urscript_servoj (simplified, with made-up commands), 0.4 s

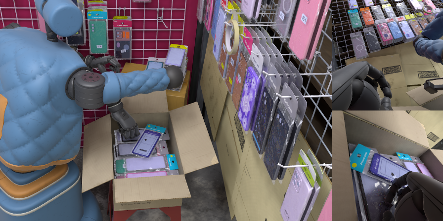R joints 108 20 -127 131 -106 96 22, 383 -183 554, -1 7 -100, 8 -99 -7, 3, tips 17 32 107, 25 60 108, 6 44 75, -13 40 66. L joints 36 40 -41 130 60 -18 -2, 497 6 729, 23 -79 -57, -46 43 -78, 0, tips 17 -39 107, 24 -50 109, 6 -44 71, -13 -40 63. Torso joints 93. Camera -500 -1155 1684, 61 52 -60, 68 -73 6
right: servoj([1.8768, 0.3422, -2.2081, 2.2903, -1.8528, 1.6681, 0.3877])
right: rq_move(246)
right: set_thumb([0.017, 0.032, 0.107])
right: set_index([0.025, 0.060, 0.108])
right: set_middle([0.006, 0.044, 0.075])
right: set_ring([-0.013, 0.040, 0.066])
left: servoj([0.6277, 0.6988, -0.7207, 2.2625, 1.0428, -0.3144, -0.0308])
left: rq_move(255)
left: set_thumb([0.017, -0.039, 0.107])
left: set_index([0.024, -0.050, 0.109])
left: set_middle([0.006, -0.044, 0.071])
left: set_ring([-0.013, -0.040, 0.063])
set_torso([0.093])

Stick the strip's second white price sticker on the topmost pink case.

right: servoj([1.8764, 0.3677, -2.2220, 2.2992, -1.8816, 1.6474, 0.3767])
right: rq_move(255)
right: set_thumb([0.017, 0.033, 0.106])
right: set_index([0.025, 0.058, 0.109])
right: set_middle([0.006, 0.044, 0.074])
left: servoj([0.6281, 0.6981, -0.7195, 2.2633, 1.0417, -0.3162, -0.0294])
left: set_thumb([0.017, -0.040, 0.107])
left: set_index([0.024, -0.049, 0.108])
left: set_middle([0.006, -0.044, 0.070])
